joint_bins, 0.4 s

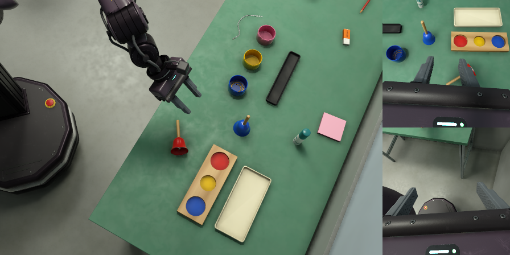R joints 108 51 -46 135 -76 33 -46, 303 -18 1189, 19 65 -73, 91 -39 -11, 110. L joints 58 122 -64 109 -50 -12 -56, 366 682 996, 47 49 -74, 67 -74 -6, 45. Torso joints 655. Camera 750 502 1989, -30 15 -94, 28 96 6

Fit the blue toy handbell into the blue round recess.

128 128 128 128 128 128 128 255 121 88 105 70 160 99 138 105 128
